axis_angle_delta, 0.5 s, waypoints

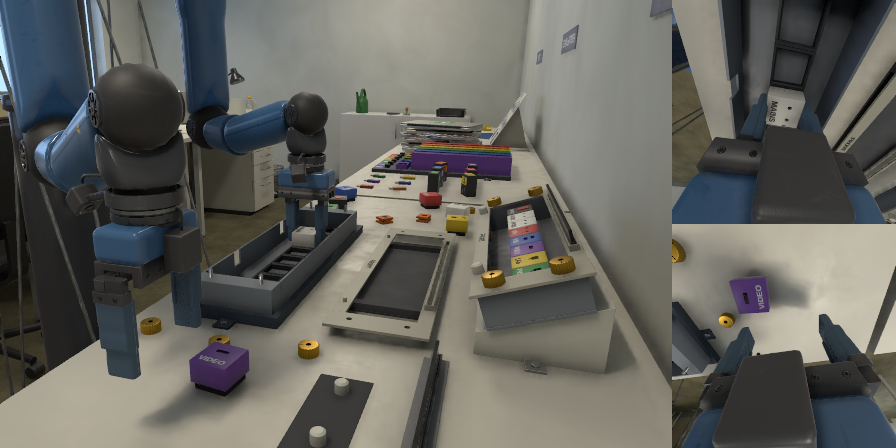R 368 -410 868, 0 0 -100, 0 -100 0, 94. L 355 68 836, 0 0 -100, 100 0 0, 44. Base. Camera 664 -804 1118, -27 92 -27, 96 28 2

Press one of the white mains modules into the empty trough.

right position: 0.2 0.0 -0.1; rotation: 0.07 1.00 0.02 0.1
left position: 0.0 0.0 0.0; gripper: 5.4
base: 0.0 0.0 0.0
